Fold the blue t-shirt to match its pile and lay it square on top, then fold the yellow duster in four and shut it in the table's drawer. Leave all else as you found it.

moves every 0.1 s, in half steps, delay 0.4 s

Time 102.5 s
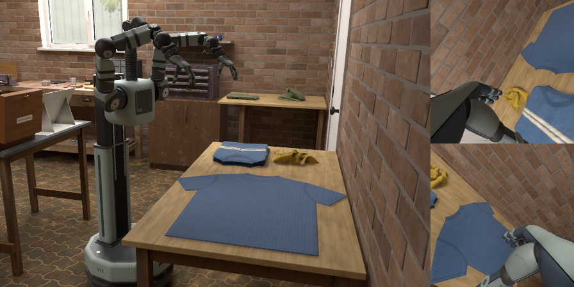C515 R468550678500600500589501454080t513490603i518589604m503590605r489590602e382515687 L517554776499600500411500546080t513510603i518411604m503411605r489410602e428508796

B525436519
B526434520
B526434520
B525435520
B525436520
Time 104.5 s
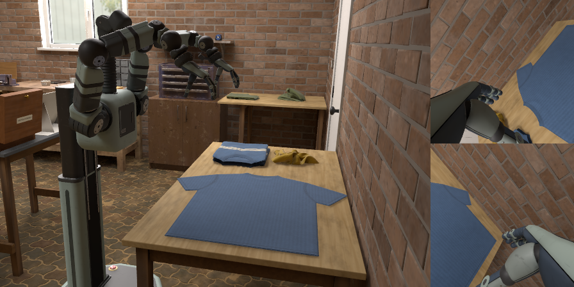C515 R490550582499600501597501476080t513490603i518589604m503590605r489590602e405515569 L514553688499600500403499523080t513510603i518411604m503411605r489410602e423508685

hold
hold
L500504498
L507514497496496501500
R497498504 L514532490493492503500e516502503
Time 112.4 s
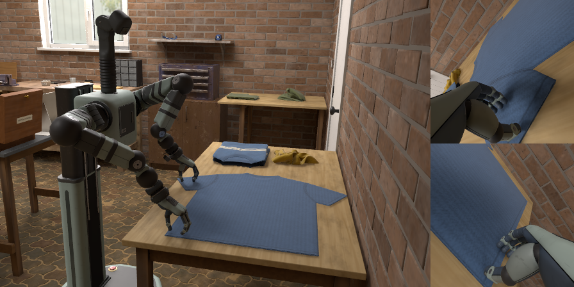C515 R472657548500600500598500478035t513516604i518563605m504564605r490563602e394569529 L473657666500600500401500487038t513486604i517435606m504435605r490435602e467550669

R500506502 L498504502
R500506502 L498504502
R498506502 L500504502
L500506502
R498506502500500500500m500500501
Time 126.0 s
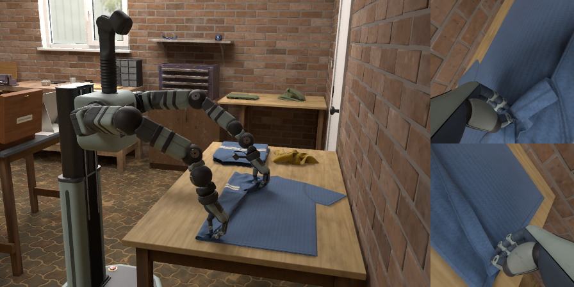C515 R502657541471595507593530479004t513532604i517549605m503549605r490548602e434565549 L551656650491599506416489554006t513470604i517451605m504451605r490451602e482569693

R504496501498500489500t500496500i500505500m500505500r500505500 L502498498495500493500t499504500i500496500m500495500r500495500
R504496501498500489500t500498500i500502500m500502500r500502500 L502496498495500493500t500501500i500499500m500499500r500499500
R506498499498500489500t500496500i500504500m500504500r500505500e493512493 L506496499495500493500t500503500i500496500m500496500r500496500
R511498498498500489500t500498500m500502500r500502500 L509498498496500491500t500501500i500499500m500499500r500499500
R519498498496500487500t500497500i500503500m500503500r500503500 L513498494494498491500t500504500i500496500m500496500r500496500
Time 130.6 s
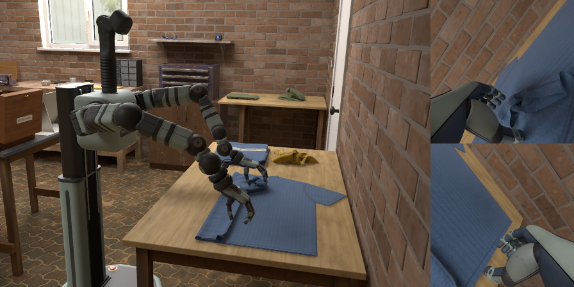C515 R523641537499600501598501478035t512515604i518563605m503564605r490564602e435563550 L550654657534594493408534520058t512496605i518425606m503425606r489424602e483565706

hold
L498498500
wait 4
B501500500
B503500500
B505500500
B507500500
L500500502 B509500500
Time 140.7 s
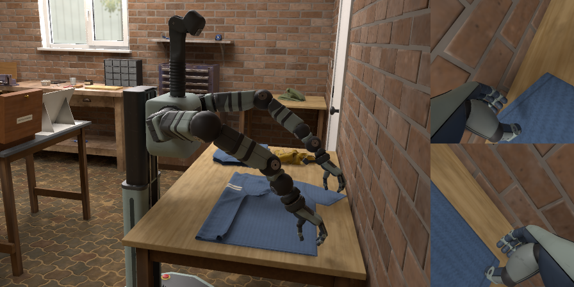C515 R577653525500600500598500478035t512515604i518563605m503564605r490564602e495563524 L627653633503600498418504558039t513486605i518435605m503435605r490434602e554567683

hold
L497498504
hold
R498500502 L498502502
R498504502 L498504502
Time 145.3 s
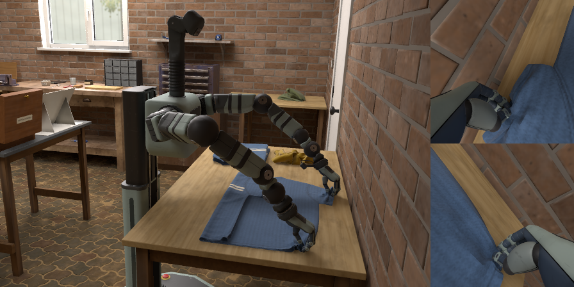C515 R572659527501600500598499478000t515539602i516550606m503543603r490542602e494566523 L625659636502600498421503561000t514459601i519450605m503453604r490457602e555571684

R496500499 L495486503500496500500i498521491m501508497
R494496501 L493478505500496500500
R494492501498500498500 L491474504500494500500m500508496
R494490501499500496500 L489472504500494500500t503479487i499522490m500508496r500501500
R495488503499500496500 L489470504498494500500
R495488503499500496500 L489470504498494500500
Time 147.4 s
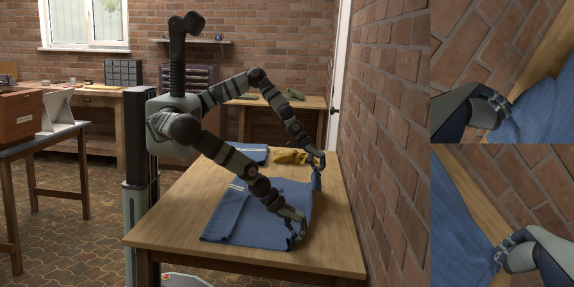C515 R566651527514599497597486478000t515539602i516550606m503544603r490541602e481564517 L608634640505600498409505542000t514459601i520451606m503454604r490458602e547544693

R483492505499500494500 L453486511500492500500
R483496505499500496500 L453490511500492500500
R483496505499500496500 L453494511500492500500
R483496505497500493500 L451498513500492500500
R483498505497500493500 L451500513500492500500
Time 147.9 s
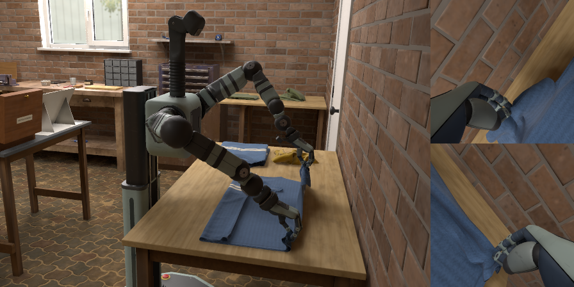C515 R563649528519598496596480479000t515539602i516550606m503544603r490541602e475565515 L597629643505600498406505535000t514459601i520451606m503454604r490458602e543537697

R483498505499500494500 L451500513500492500500
R483498505499500494500 L453500511500492500500
R483500505499500496500 L453504511500492500500
R483502505499500496500 L453506511500490500500
R483502505499500494500 L453510511500490500500
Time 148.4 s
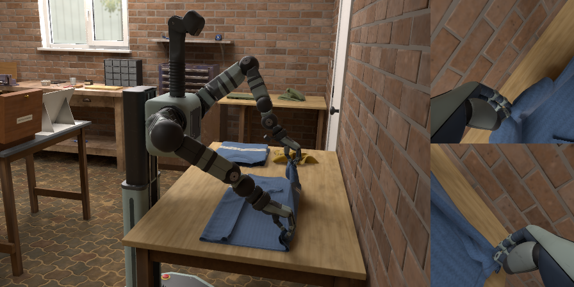C515 R559649529524597494594475479000t515539602i516550606m503544603r490541602e469568513 L584628646506600499404506528000t514459601i520451606m503454604r490458602e539531698

R483502505499500494500 L455514512500492500500
R485504505497500493500 L457516512500492498500
R487506506497498493500 L459518510500492498500
R487506506499498494500 L462520509500492500500
R485506505499500494500 L462522509500492500500e506512456
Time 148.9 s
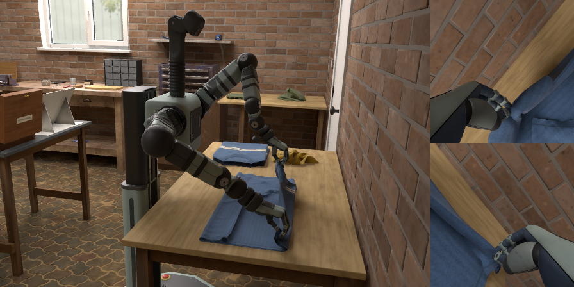C515 R555649530530595494593470479000t515539602i516550606m503544603r490541602e463571512 L571630648506600499402506520000t514459601i520451606m503454604r490458602e536528693

R487506506 L466524510500492500500
R489508504499500496500 L468526510500492500500
R489508504499500494500 L472528509500490498500
R489508504499500494500 L474528507500492498500
R491508504499500494500 L477528506500492500500
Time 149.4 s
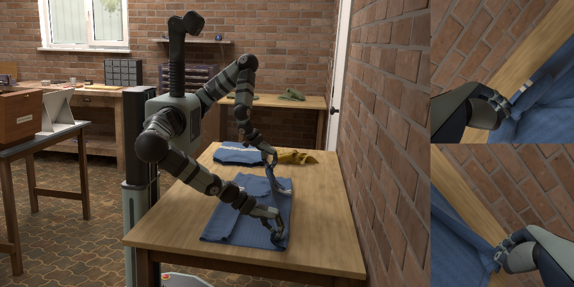C515 R551651531535593492591464480000t515539602i516550606m503544603r490541602e458575512 L561636650507600499401507513000t514459601i520451606m503454604r490458602e537528682

R493508505497500495500 L480528506500492500500
R493508503497500495500 L484528507500492498500
R493508503499500496500 L487528506500494498500
R495508503499500496500 L489526504500494500500e506536471
R495508503499500496500 L491526504498494500500e512538482
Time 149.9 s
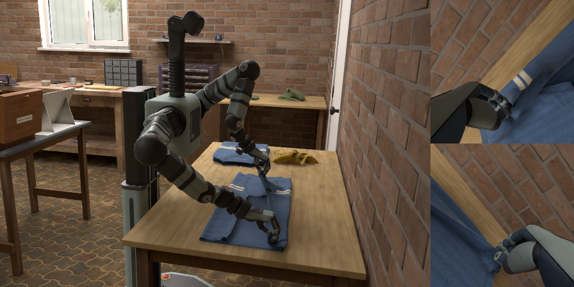C515 R549654531539592492589460480000t515539602i516550606m503544603r490541602e458577512 L554643652507600500400507505000t514459601i520451606m503454604r490458602e537535666

R497508504499500496500 L493524505498494500500e513538486
R498508502499500496500 L493522503500494500500e511536488
R498506502499500496500 L496520501e506530489
R497504504 L498518502500496498500e506524489
R498502502500500498500 L497510504e503516493
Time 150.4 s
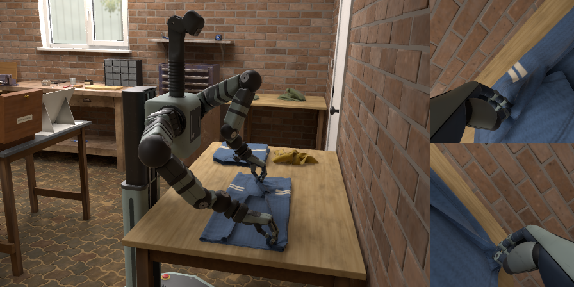C515 R548656531543590490588456481000t515539602i516550606m503544603r490541602e461578512 L551651652508600500400508499000t514459601i520451606m503454604r490458602e538544655

L497504504e501506496
hold
hold
hold
hold
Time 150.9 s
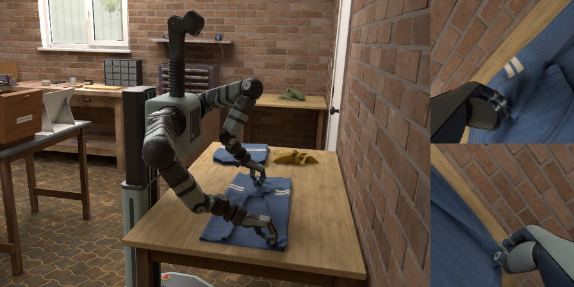C515 R548658531545589490587454481000t515539602i516550606m503544603r490541602e463579512 L550655653509600501400509496000t514459601i520451606m503454604r490458602e540551652

hold
L500502502
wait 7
R499498504500500502500
R497498504499500504500 L500498502500500502500t502485492i497517493m500506497r500499500
R498496502501500506500t500516492i500482493m501496499r500501500 L500496502500502502500t500498499i497508496m500502499r500496500
R498496502501500506500t499503499i501491497m500501501r500505500 L500496502500502502500t499509503i498501499m500498500r500493500
R498496502503500507500t498493502i501497499m500504501r500507500 L498498502500502502500t499514504i498498500m501496501r500493500
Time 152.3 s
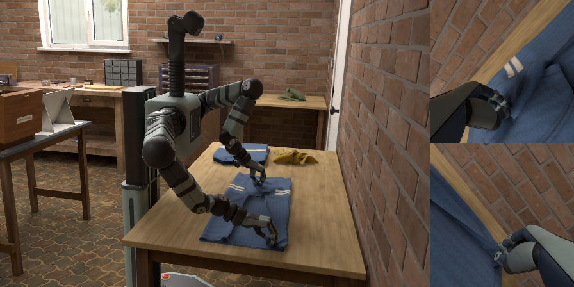C515 R548658531545589490587454481000t515539602i516550606m503544603r490541602e463579512 L551656653509600501400509496000t514459601i520451606m503454604r490458602e540551652

R498496502502500509500t497491503i501498500m500505502 L500496500499502504500t499513504i498500500m501497501
R500496502502500511500t496490502i500499499m500506501r500504500 L500496500499502504500t499513502i499496500m500495501r500495500
R500496502502500511500t497491502 L502496500499502504500t500506501i499499500m500499500r500498500
R500494502502500511500t499495500i500502500r500503500 L502494500499502504500t500503500i500496500m500497500r500496500
R500494502502500513500t500499500 L502494500499504504500t500498500i500499500m500500499r500499500
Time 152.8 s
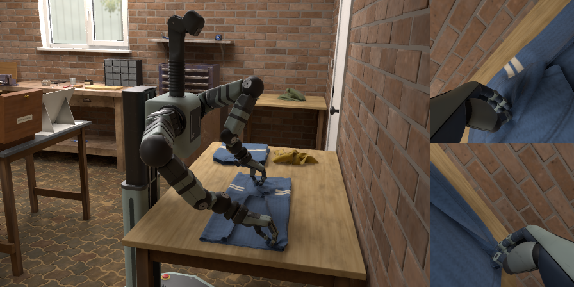C515 R547658531540591491589459480000t516537603i517550606m503545604r490546602e461578512 L551655653507600501400507497002t513466603i519451605m503452605r490452602e540550654

R500494502502500513500t501500499i500503500m500502500r500503500 L500496502499504506500t500501499i500496500m500496500r500496500
R500494502502500513500t501500500m500501500 L502496502499502506500t500499499i500499500m500499500r500499500
R502494502503500515500t501498500i500503500m500502500r500503500 L504494503501502506500t500503499i500496500m500496500r500496500
R502494502503500515500t500498500r500502500e514488501 L504494503500504508500t500501500i500499500m500499500r500499500
R500492502503500515500t500497500i500503500m500503500r500503500 L504492503500504510500t500504500i500496500m500496500r500496500
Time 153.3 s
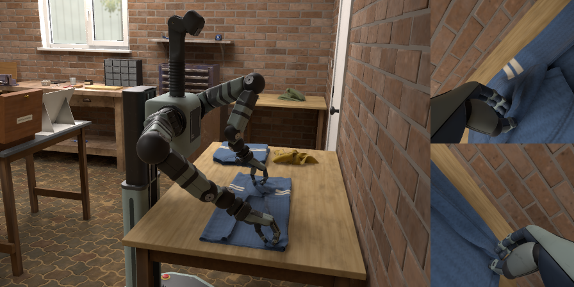C515 R547657532531595493593469480011t512527605i517550605m503551605r490551602e460575512 L552654652503600500400503499016t512476605i517447606m504447605r490447602e542547661

R500494502503500515500t500499500i500501500m500502500r500501500 L506492503500504510500t500502500i500499500m500498500r500498500
R502492502503500515500t500497500i500503500m500504500r500503500 L506494503500506510500t500505500i500496500m500495500r500495500
R502492502503500517500t500498500i500501500m500501500r500501500 L506494501500506510500t500501500i500499500m500499500r500499500
R504494503503500517500t500496500i500504500m500504500r500504500 L506494501500504512500t500504500i500496500m500497500r500496500
R503494505503500517500t500499500i500501500m500501500r500501500 L506494503500504512500t500501500i500499500m500499500r500499500
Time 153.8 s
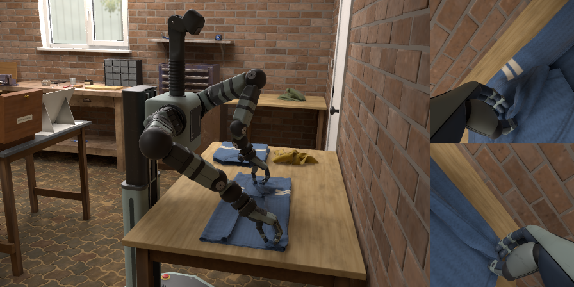C515 R547656532518598496596482479016t513525604i517554605m503554605r490555602e462572512 L553652652496600500400496502021t512478604i517444606m504444605r490444602e545543671

R501496504503500517500t500496500i500504500m500504500r500504500 L506494503500504510500t501504500i500496500m500496500r500496500
R502496502503500517500t500499500i500501500m500501500r500501500 L506496503498504508500t501501500i500499500m500499500r500499500
R504498503503500515500t500495500i500504500m500504500r500504500 L504500503498504508500t500504500i500496500m500496500r500496500
R506498503503500515500t500499500i500501500m500501500r500501500 L505502505500502508500t500501500i500499500m500499500r500499500
R506498503503500515500t500496500i500504500m500504500r500504500 L505502505501502506500t500504500i500496500m500496500r500496500
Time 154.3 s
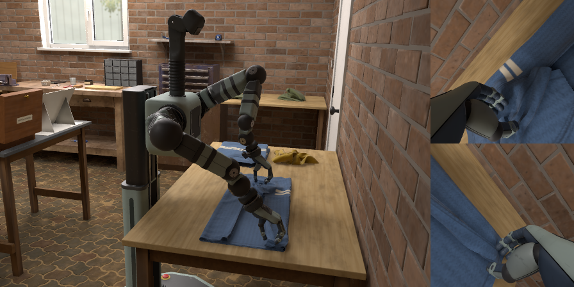C515 R548655532503600499598497479024t512521604i517557605m503558605r490558602e469566514 L554651652486599501401486507029t512482604i517440606m504440605r490439602e546540683

R504498503503500515500t500499500i500501500m500501500r500501500 L504502503501502506500t500501500i500499500m500499500r500499500e501508516
R504500503502500513500t500496500i500504500m500504500r500504500 L502504502501502506500t500504500i500496500m500496500r500496500
R506500503502500513500t500499500i500501500m500501500r500501500 L501504504501502506500t500501500i500499500m500499500r500499500
R505498505502500511500t500496500i500504500m500504500r500504500 L503502505t500504500i500496500m500496500r500496500
R503498505502500511500t500499500i500501500m500501500r500501500 L503504505499500504500t500502500i500499500m500499500r500499500
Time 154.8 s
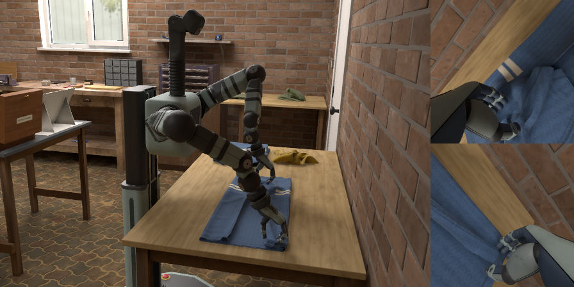C515 R549655532488599503597512479031t512518604i517561605m503561605r490562602e478561517 L556651653478598502403478510036t513485604i517436606m503436605r489435602e546540689

R502500502502500509500t500495500i500504500m500504500r500504500 L501504504499500504500t500505500i500496500m500496500r500496500
R502500502503500507500t501494500i500506500m500505500r500505500 Lt500507500i500493500m500494500r500494500
R502500502501500504500i500505500 L500500502t500510500i500490500m500491500r500491500
Lm500492500r500493500
R498498502t500499500 L498500502
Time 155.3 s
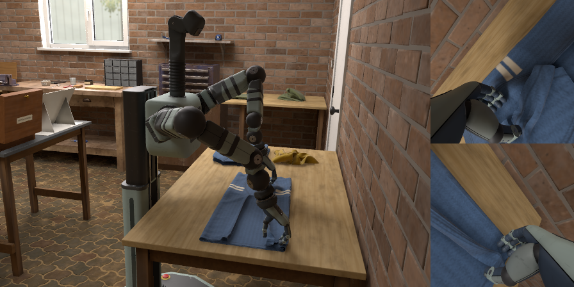C515 R550655533477597505595524479038t512514604i518565605m503566605r490566602e485559520 L557652653473596503404473511044t512489604i518432606m503432605r489431602e546542692

Lm500498500r500498500
hold
hold
hold
hold
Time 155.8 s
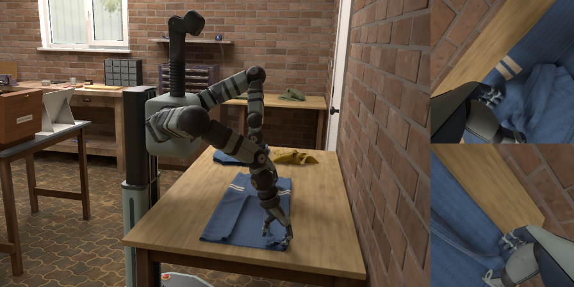C515 R550655533473596506594527479049t513508605i518570605m503570605r490571602e487559521 L557653654472596503404472511065t512499604i518422606m503421605r489422602e547542693

B498500500
B496500500
B494500500
B493500500
B492500500
B491500500
B490500500
B490500500
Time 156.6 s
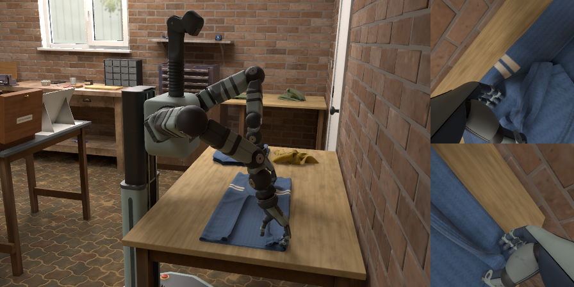C515 R549655533473596506594527479049t513508605i518570605m503570605r490571602e485559521 L555653654473596503404472511066t512500604i518422606m503421605r489421602e545542693

B490500500
B491500500
B493500500
B495500500
B496500500
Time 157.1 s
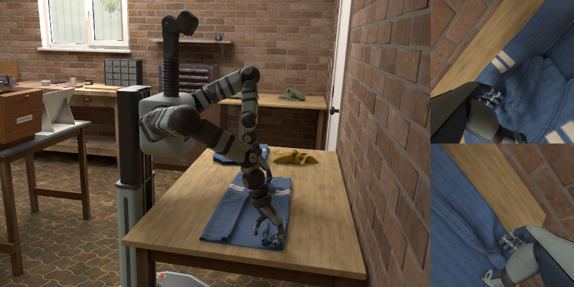C515 R544655534473596506594527479049t513508605i518570605m503570605r490571602e480559522 L550653655473596503404472511066t512500604i518422606m503421605r489421602e540542694

hold
hold
hold
B499500500
hold
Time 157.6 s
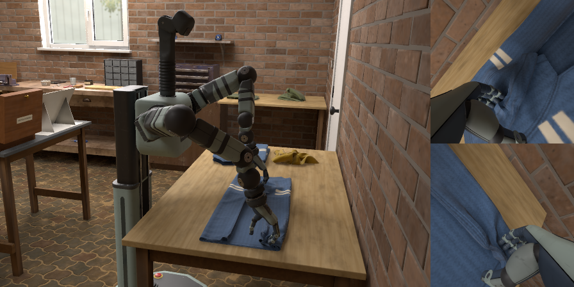C515 R541655535473596506594527480049t513508605i518570605m503570605r490571602e477559523 L547653656473596503404472511066t512500604i518422606m503421605r489421602e537542695

B498500500
hold
B498500500
B497500500
B496500500
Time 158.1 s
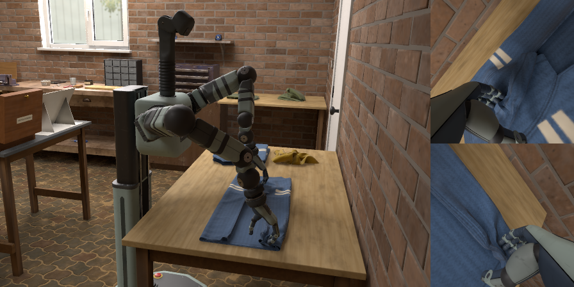C515 R540655535473596506594527479049t513508605i518570605m503570605r490571602e476559523 L547653656473596503404472511066t512500604i518422606m503421605r489421602e536542695

B497500500
B497500500
B496500500
B496500500
B496500500
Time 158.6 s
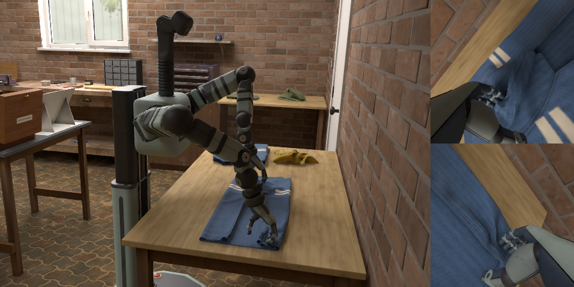C515 R539655536473596506594527480050t513508605i518570605m503571605r490571602e475559523 L545653656473596503404472511066t512500604i518422606m503421605r489421602e535542696

B496500500
B495500500
B495500500
B495500500
B495500500
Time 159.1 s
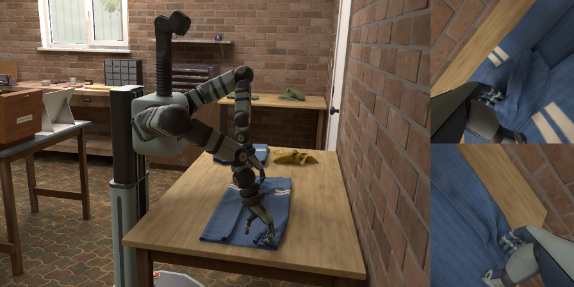C515 R537655536473596506594527479050t513508605i518570605m503571605r490571602e473559524 L543653657473596503404472511066t512500604i518422606m503421605r489421602e533542696

B495500500
B495499500
B494499500
B494500500
B495501500
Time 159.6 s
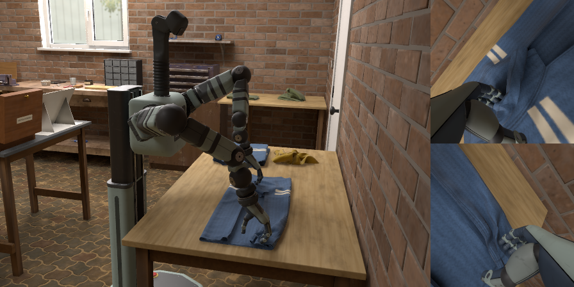C515 R534655537473596506594527479050t513508605i518571605m503571605r490571602e471559524 L541653657473596503404472511066t512500604i518422606m503421605r489421602e530542697

B495500500
B494500500
B494500500
B495500500
B495500500
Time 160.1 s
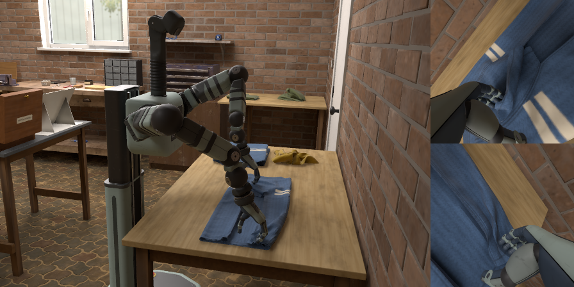C515 R531655537473596506594527479050t513508605i518571605m503571605r490571602e468559525 L538653658473596503404472511066t512500604i518422606m503421605r489421602e528542697

B495500500
B495500500
B496500500
B496500500
B496500500
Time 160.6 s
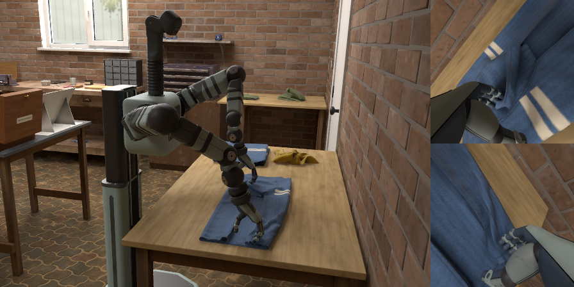C515 R528655538473596506594527479050t513508605i518571605m503571605r490571602e465559526 L535653659473596503404472511066t512500604i518422606m503421605r489421602e525542698

B496500500
B496500500
B496500500
B497500500
B497500500
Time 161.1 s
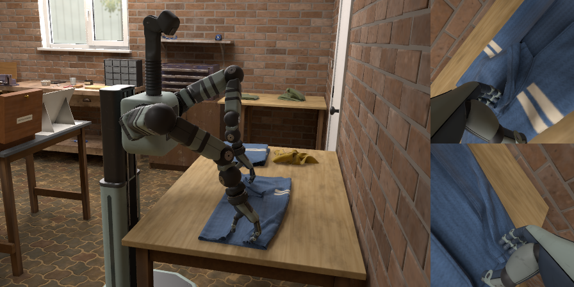C515 R526655538473596506594527480050t513508605i518571605m503571605r490571602e462559526 L533653659473596503404472511066t512500604i518422606m503421605r489421602e522542698

hold
B498500500
B498500500
hold
B499500500
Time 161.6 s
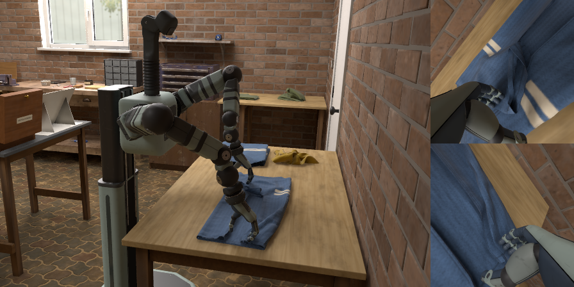C515 R524655539473596506594527479050t513508605i518571605m503571605r490571602e461559527 L531653660473596503404472511066t512500604i518422606m503421605r489421602e520542699

hold
hold
B499500500
B496500500
B492500500
